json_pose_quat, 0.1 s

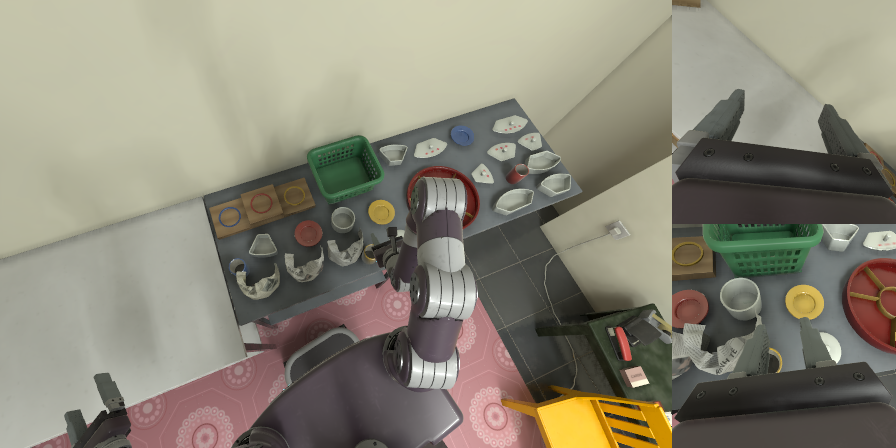R 363 -352 155, 69 -29 -66, -21 -96 20, 40. L 362 462 285, 93 22 -29, 31 -90 31, 94. Base. Camera 185 -25 1092, 28 -22 -93, -53 -85 4
{"right": {"position": [0.363, -0.352, 0.155], "rotation": [0.134, 0.910, -0.057, 0.388], "gripper": 0.040}, "left": {"position": [0.362, 0.462, 0.285], "rotation": [0.031, 0.772, 0.224, 0.594], "gripper": 0.094}, "base": [0.000, 0.000, 0.000]}

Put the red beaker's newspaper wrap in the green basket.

{"right": {"position": [0.364, -0.353, 0.154], "rotation": [0.133, 0.910, -0.057, 0.388]}, "left": {"position": [0.362, 0.461, 0.285], "rotation": [0.030, 0.771, 0.224, 0.595]}, "base": [0.001, 0.012, 0.000]}
